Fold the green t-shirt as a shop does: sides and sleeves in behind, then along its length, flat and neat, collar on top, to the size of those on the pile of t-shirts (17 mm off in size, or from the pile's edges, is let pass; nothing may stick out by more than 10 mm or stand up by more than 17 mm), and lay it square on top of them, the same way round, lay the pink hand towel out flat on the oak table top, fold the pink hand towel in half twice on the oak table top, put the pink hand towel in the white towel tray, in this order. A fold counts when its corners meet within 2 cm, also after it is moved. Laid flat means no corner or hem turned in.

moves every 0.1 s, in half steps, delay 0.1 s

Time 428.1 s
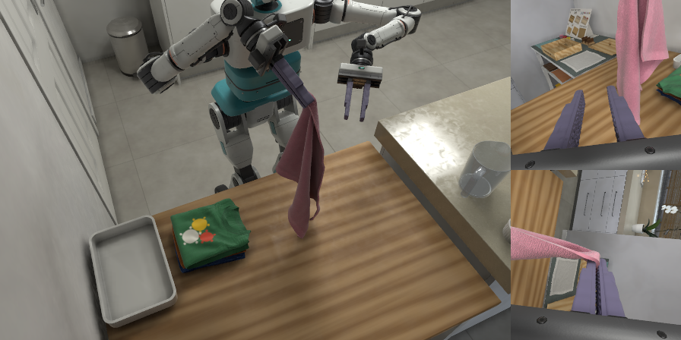C551 R525656421560547435521413456003e427673471 L566711465480531407402500521034e629703583

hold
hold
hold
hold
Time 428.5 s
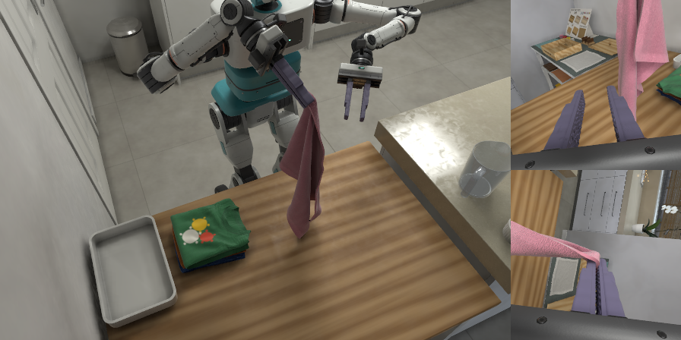C551 R525656421560547435521413456003e427673471 L566711465480531407402500521034e629703583

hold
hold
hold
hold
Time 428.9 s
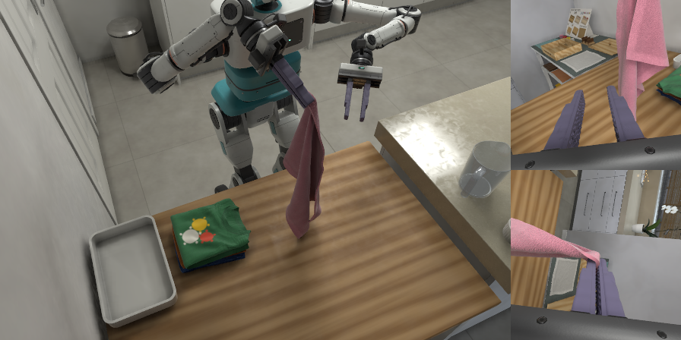C551 R525656421560547435521413456003e427673471 L566711465480531407402500521034e629703583

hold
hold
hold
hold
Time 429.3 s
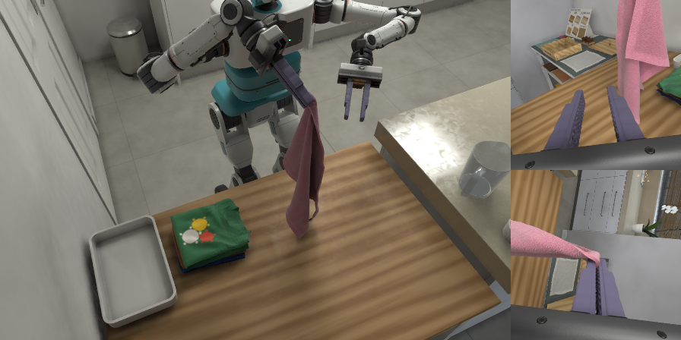C551 R525656421560547435521413456003e427673471 L566711465480531407402500521034e629703583

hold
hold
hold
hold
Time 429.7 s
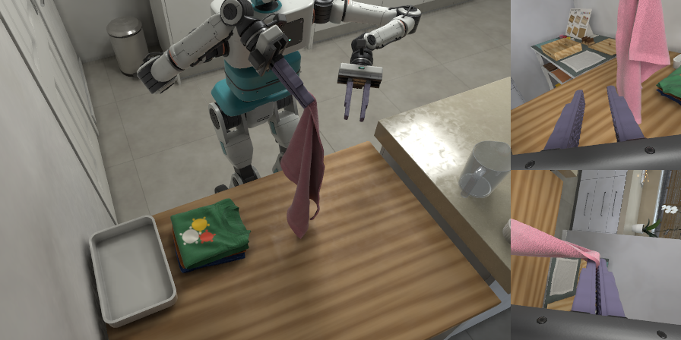C551 R525656421560547435521413456003e427673471 L566711465480531407402500521034e629703583

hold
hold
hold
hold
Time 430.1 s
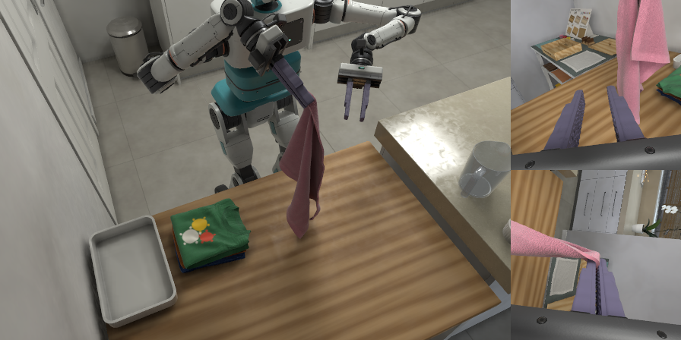C551 R525656421560547435521413456003e427673471 L566711465480531407402500521034e629703583

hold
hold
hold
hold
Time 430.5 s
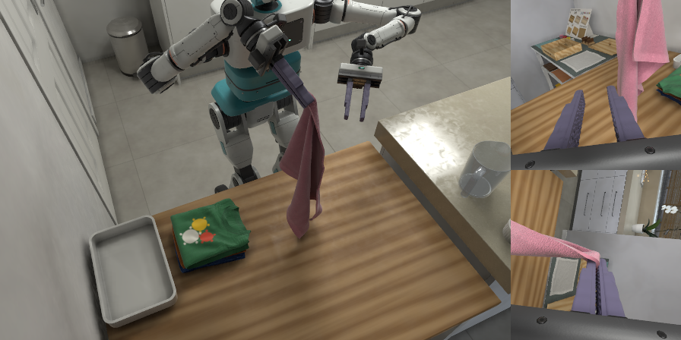C551 R525656421560547435521413456003e427673471 L566711465480531407402500521034e629703583

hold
R497500505500496500500 L497500501
R494498511500492500500 L494502503500502500500
R490498515500490500500 L490502506500504500500
R489498519500486500500 L489504508500506500500
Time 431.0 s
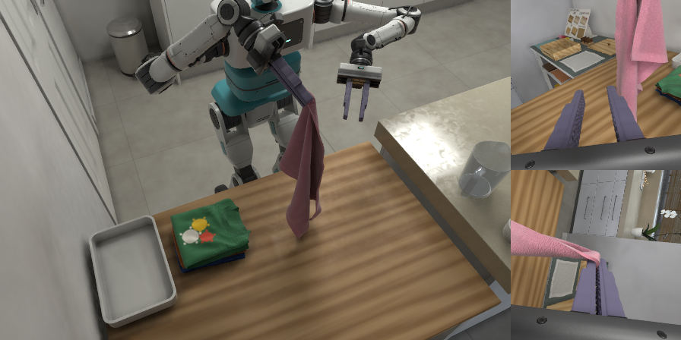C551 R524656422562547437523413457003e426673471 L565711465479531407402500522034e629703583

R489498524499484502500 L488506509500506500500
R487498525499482502500 L485506510500506500500
R486498526500482500500 L485504510500506500500
R486496526500482500500 L485504510500508500500
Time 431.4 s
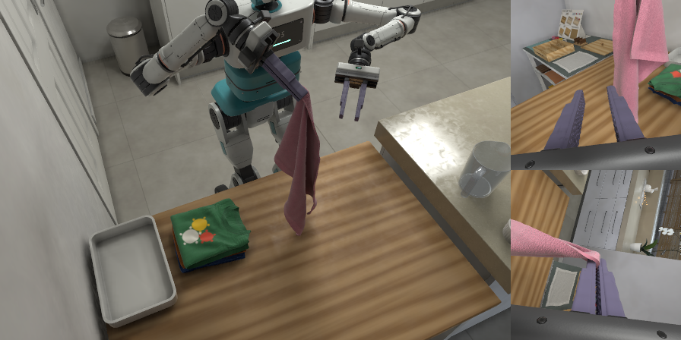C551 R521655427569547445528413461003e421675471 L562712467475531408404500527034e629703584

R488498526500482500500 L485504510500508500500
R489498524500482500500 L486504508500506500500
R487502523500482500500 L484506509500508500500
R487502520500482500500 L484506509500510500500
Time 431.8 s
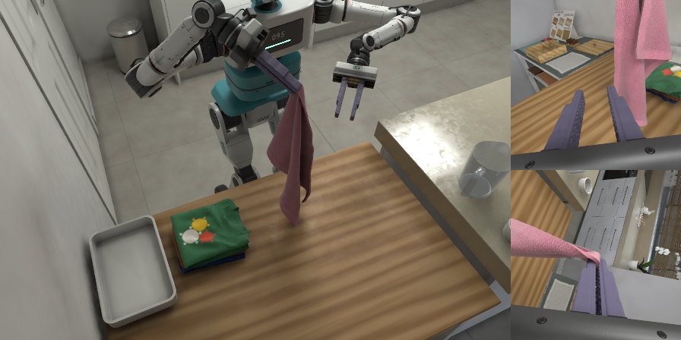C551 R519655433576547455533412465003e417678472 L559713469470531410405500532034e629703585

R489504519500482500500 L485506510500510500500
R490504518500482500500 L485506510500510500500
R491506516500482500500 L485508510502510501500
R491508516500482500500 L485508510500510500500
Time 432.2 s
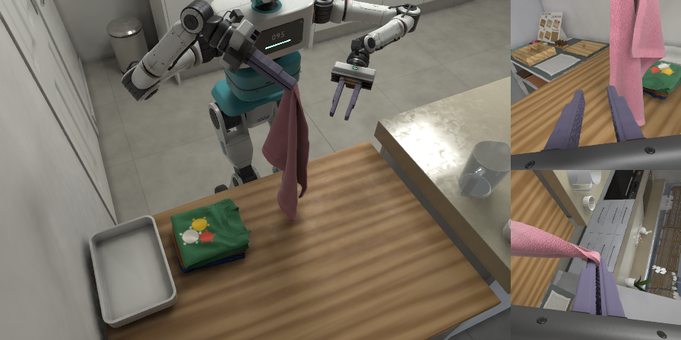C551 R516656437581547465537412469003e414681473 L555714472463531412408500539034e630703587

R490508515501482503500 L485508510500510500500e500490504
R490508515501482503500 L483510511500510500500
R491512516500482500500 L484508509500510500500
R492518514500484500500 L484508509500512500500
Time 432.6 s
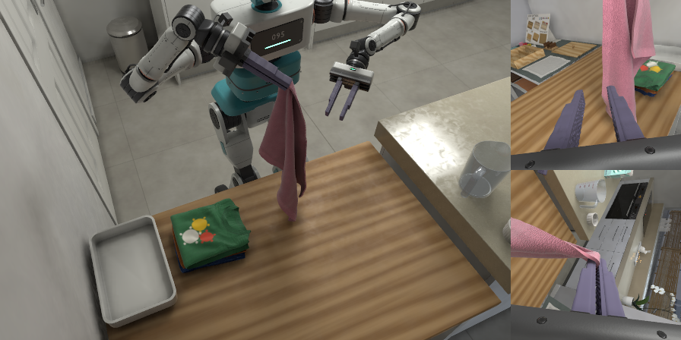C551 R514658440585547477542413474003e412683474 L552716474457531415411500545034e630702588

R494522511500490500500 L484506509500512500500
R495524509 L484506509500510500500
R498530508500498500500 L484508509500510500500
R496532507500498500500 L483506506500512500500
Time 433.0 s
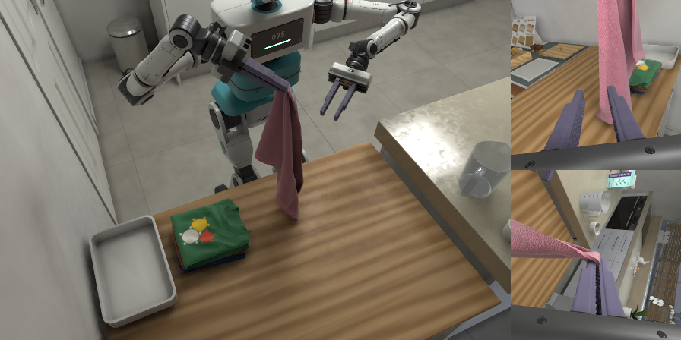C551 R513663442586547482543413477003e409687474 L548718476450531419415500553034e630701588

R497532505 L484506505500510500500
R497528505 L484506507500510500500
R499522506499498502500 L487504507500508500500
R498516504 L492502502500504500500
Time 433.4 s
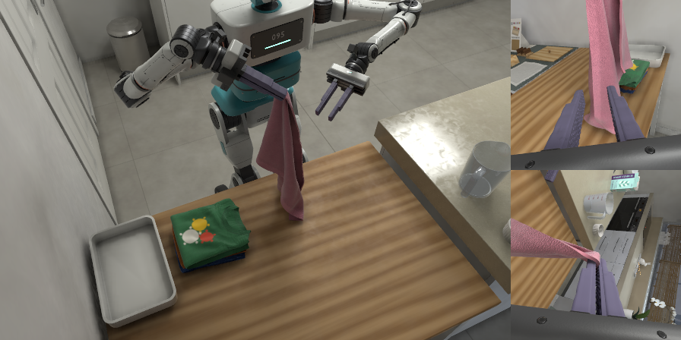C551 R512669443587547483543413477003e405690476 L545719477444531423419500559034e630699588

hold
hold
hold
hold
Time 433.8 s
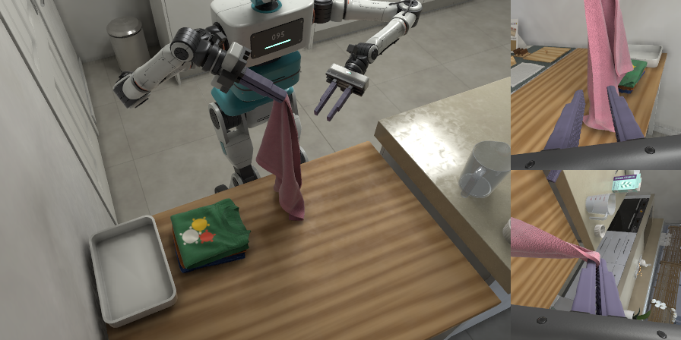C551 R512671444586547483543413477003e404691477 L544719477443531424420500560034e630699587

hold
hold
hold
hold
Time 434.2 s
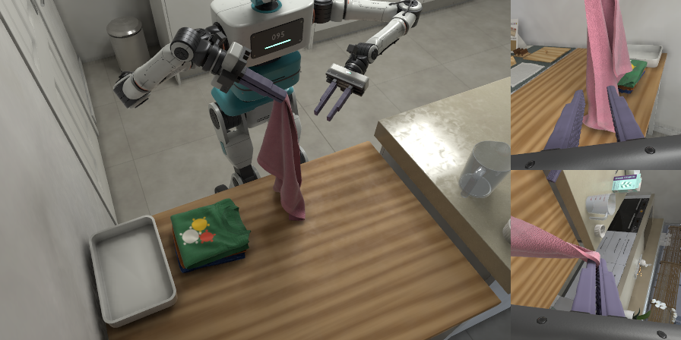C551 R512671444586547483543413477003e404691477 L544719477443531424420500560034e630699587

hold
hold
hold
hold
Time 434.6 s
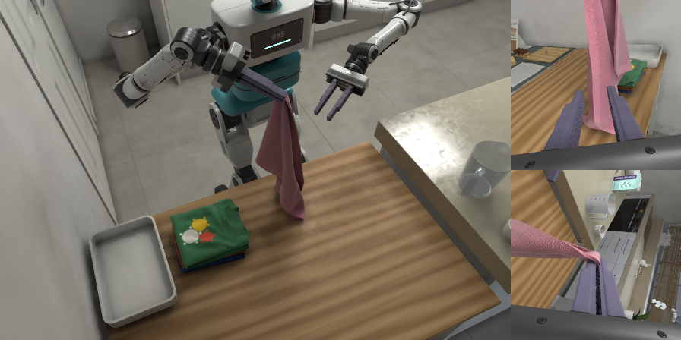C551 R512671444586547483543413477003e404691477 L544719477443531424420500560034e630699587

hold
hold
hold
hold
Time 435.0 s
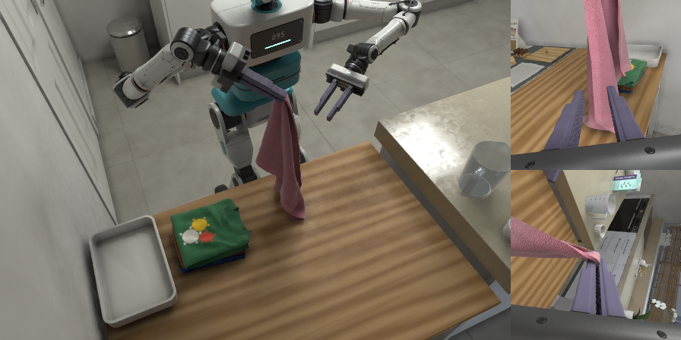C551 R512671444586547483543413477003e404691477 L544719477443531424420500560034e630699587

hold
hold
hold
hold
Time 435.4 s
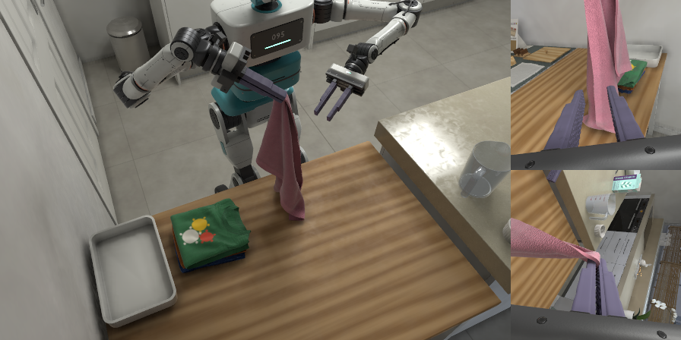C551 R512671444586547483543413477003e404691477 L544719477443531424420500560034e630699587

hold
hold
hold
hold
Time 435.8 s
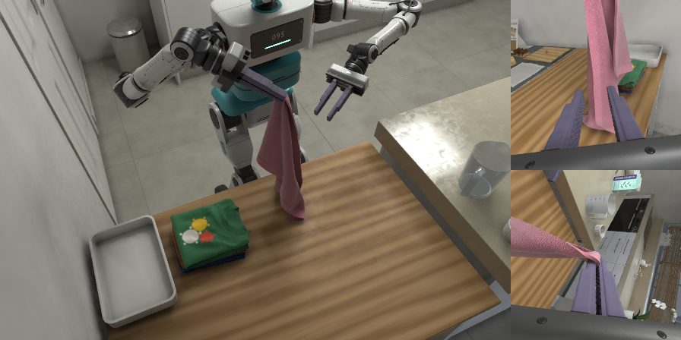C551 R512671444586547483543413477003e404691477 L544719477443531424420500560034e630699587

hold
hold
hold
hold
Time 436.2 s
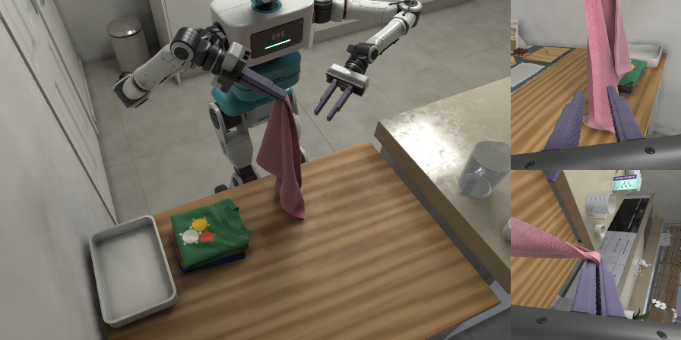C551 R512671444586547483543413477003e404691477 L544719477443531424420500560034e630699587

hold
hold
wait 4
L497500501500502500500
L490504497
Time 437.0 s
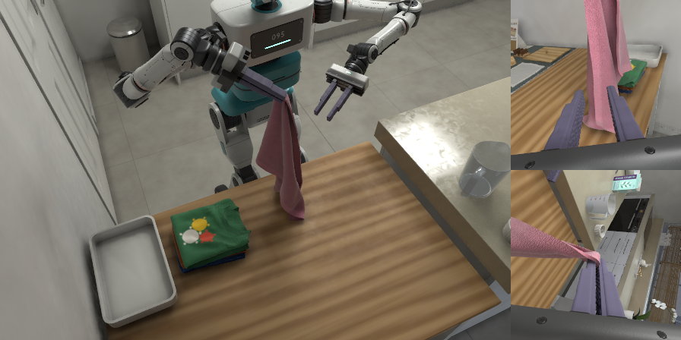C551 R512671444586547483543413477003e404691477 L544719477443531424420500560034e630699587

L478506490503504499500
L463508484503506499500
L452510480501508498500e488500448
L444514478501510498500
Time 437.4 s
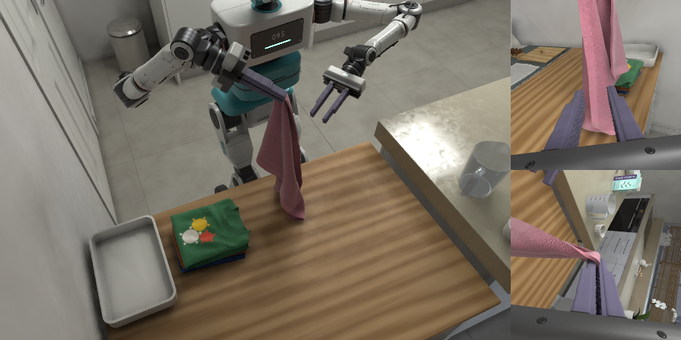C551 R512671444586547483543413477003e404691477 L539720476441532426422500562034e629699582

L443514475501510498497
L445514476503510499500
L448512478501508498497
L459508484501506498500
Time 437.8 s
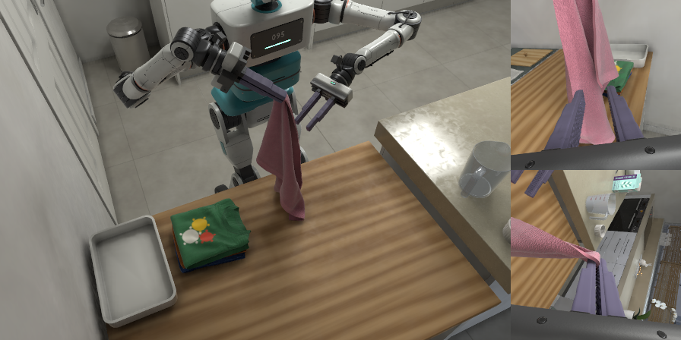C551 R512671444586547483543413477003e404691477 L527723470436533431427500568031e625700569

L472506489501504498500
L487502495
hold
hold
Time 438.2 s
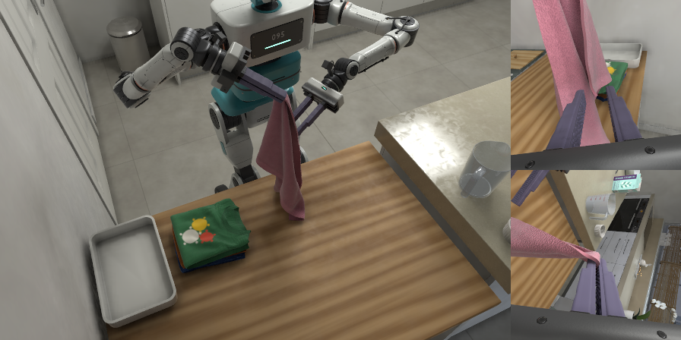C551 R512671444586547483543413477003e404691477 L520725468434535433429500571031e621701562

L497502496
L493504492e496496491
Re496498503 L488506489
R500500500 L485506485
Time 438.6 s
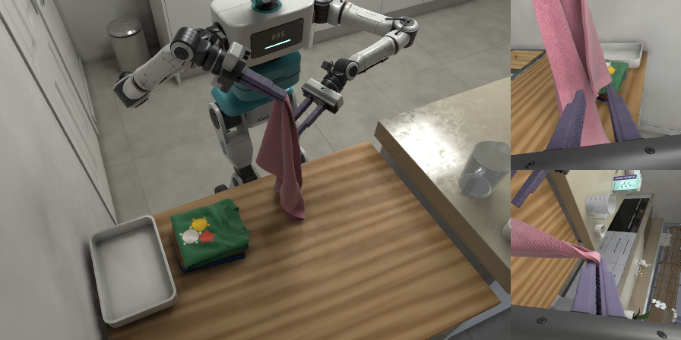C551 R512671444586547483543413477003e404691477 L520725467434534433429500571031e621701561

L483508481
L481510480
L483510481
L484508484
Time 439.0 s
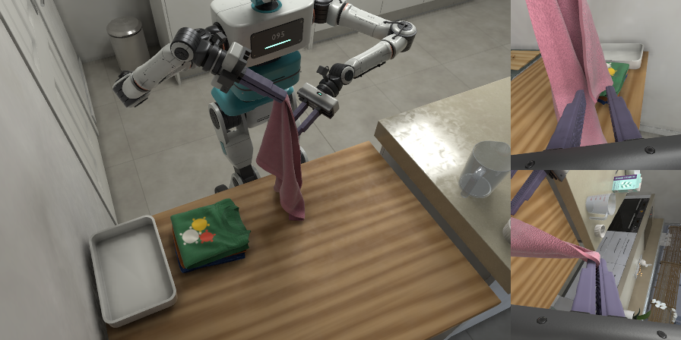C551 R512671444586547483543413477003e404691477 L516727463434535433429500571031e618703557

L486506488
L491504491
hold
L498500499
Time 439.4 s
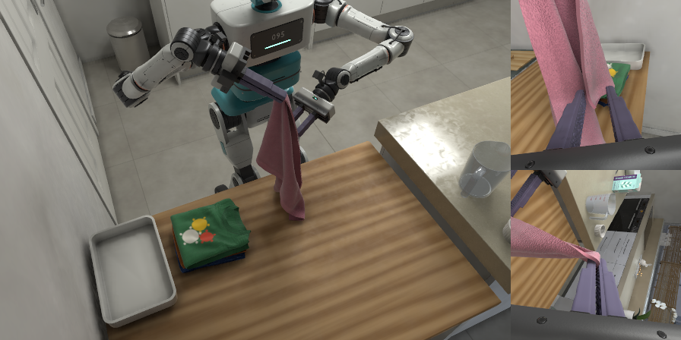C551 R512671444586547483543413477003e404691477 L513729460434535433429500571031e615705553

L500498500500500500469
hold
L500500500
hold
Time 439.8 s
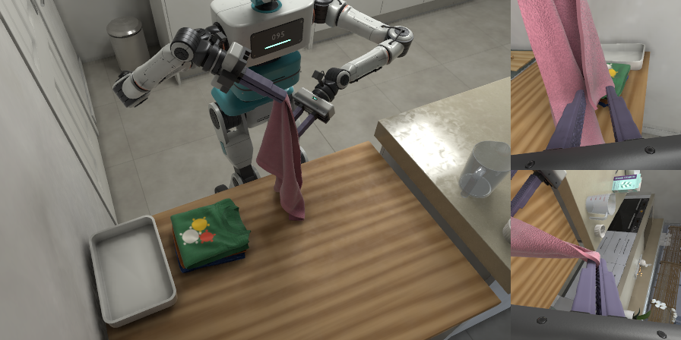C551 R512671444586547483543413477003e404691477 L513728460434535433429500571030e615705553

hold
hold
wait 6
R500498500500502500500 L506496501501500498500
R498496499502504501500 L513492505500500496500
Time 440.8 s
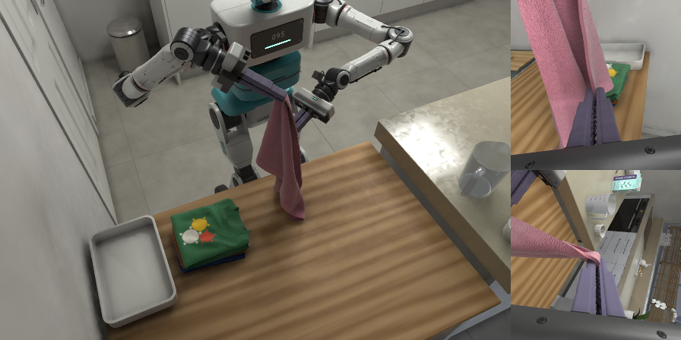C551 R512671444586547483543413477003e404691477 L513729460434535433429500571003e615705553

R494492499502508501500 L523486508500498491500
R492490498504512502500 L528482511501498487500
R490488497504512502500 L532478513500498484500
R490488497504512502500 L534476512500496484500e514454521
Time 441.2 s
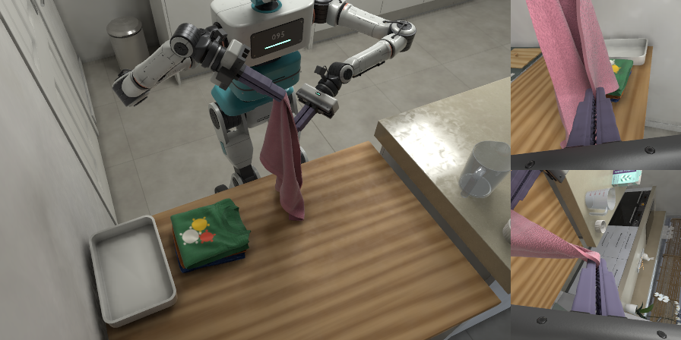C551 R511669443585548479542413473003e404690477 L517726462437539433429505570003e617700556

R490488497504514502500 L534474512500496484500
R490488497504514505500 L534474512500496484500
R489488499504514505500 L533472511500498484500
R491490500505514503500 L531470510501498482500
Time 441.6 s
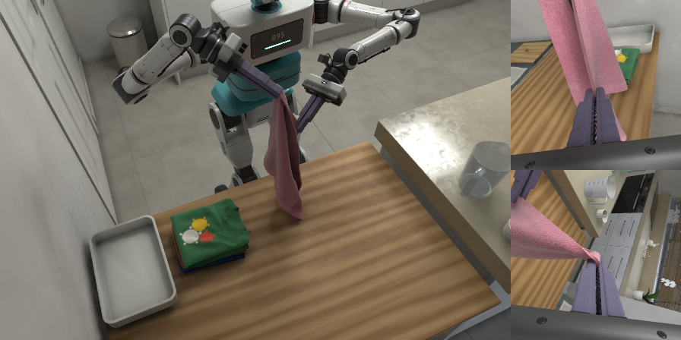C551 R509667443582550472541415467003e405687477 L525720465444546431428513568003e620691560

R489490499504514502500 L531470510501496482500
R489490499504512502500 L531470510500496484500
R488490500505512503500 L529468509500496484500
R488492500505514503500 L529466509501496482500
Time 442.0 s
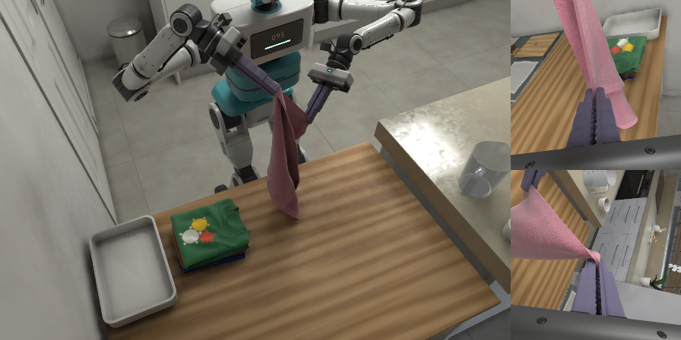C551 R506664442577553465539417460003e406684477 L532713467452553430429523566003e621681565

R487494502505516503500 L526466510499496481500e495460513
R489492503505514503500 L526464510498496483500e496462516
R489492503505514503500 L526464510500496484500
R487494502505514503500 L525464509501496482500
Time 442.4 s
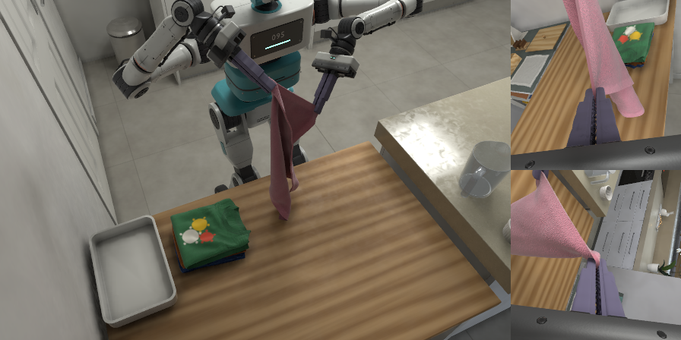C551 R504663443572556459536419453003e406682477 L537706469460558428430532564003e620675567

R486496504505514503500 L522464510501496482500
R485498506505514503500 L519462511501496482500
R485498506505514503500 L518460510498496483500
R485496506504514502500 L518460508498496483500
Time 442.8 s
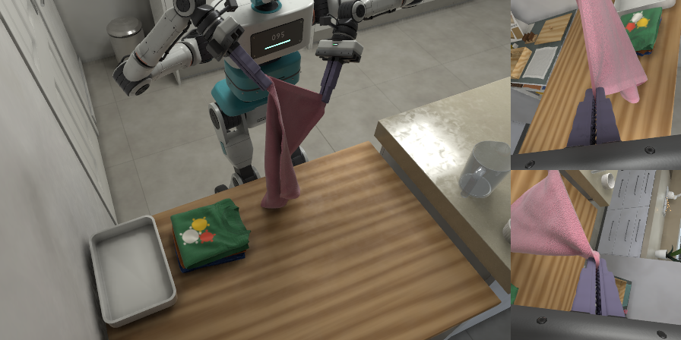C551 R501662444567559454532422447003e407679477 L542698471470563428433540563003e618668569

R486498508505514503500 L518460510501496482500
R484500509505514503500 L516458509501496482500
R484500509505514503500 L511458508498496483500
R484500509505514503500 L510458508498496483500e480464507
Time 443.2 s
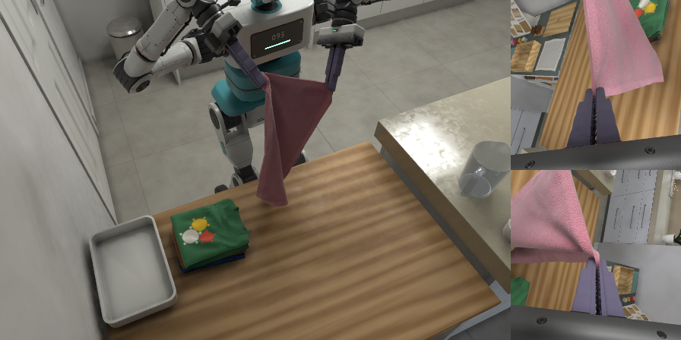C551 R498662445560562449528424441003e408677478 L546689473480566427437549561003e615662570

R485502510504514505500e500484504 L510458508501498482500e478462506
R485504510504516505500 L510456508501498482500
R484502512504514502500 L507456508500496484500
R484504512504514502500 L505456507500496484500
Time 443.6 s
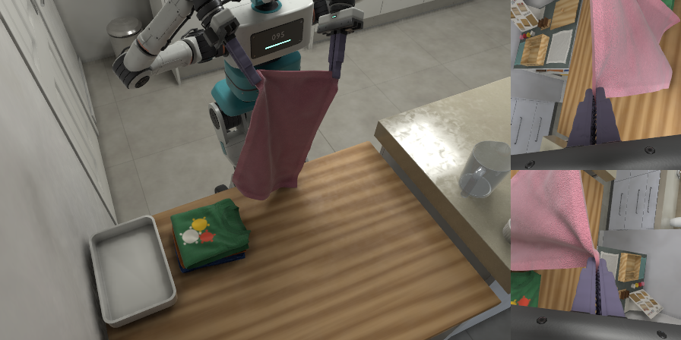C551 R495662447553565445523427436003e409673478 L548680475490567427442556559003e611654571

R483504511505514503500 L503456504500496484500
R487504511505512503500 L501456503498496483500
R487504511505512503500 L500458504497496485500
R488504509504512502500e495486509 L500462504499498486500
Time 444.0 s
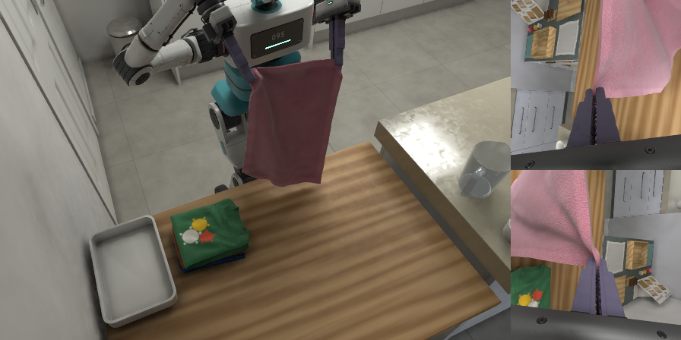C551 R491663450546567442518429432003e409671479 L549670476501568426448563558003e604647570

R491502509504508502500e492486511 L499470502500498488500
R493500505503506499500e493492508 L499478502499498493500
Re497496505
R500500500
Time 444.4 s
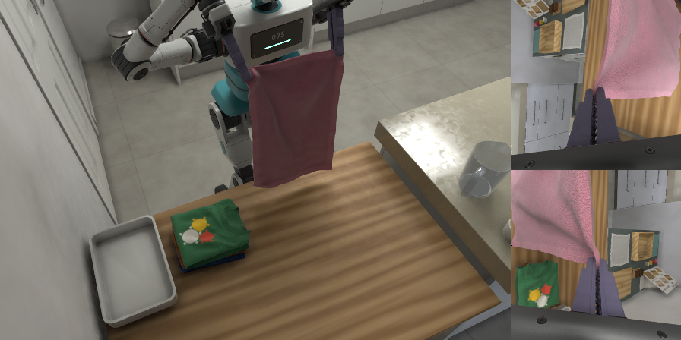C551 R489663452541569441514431429003e408669481 L549664477508567426452567556003e600643570

R500500500
hold
hold
hold
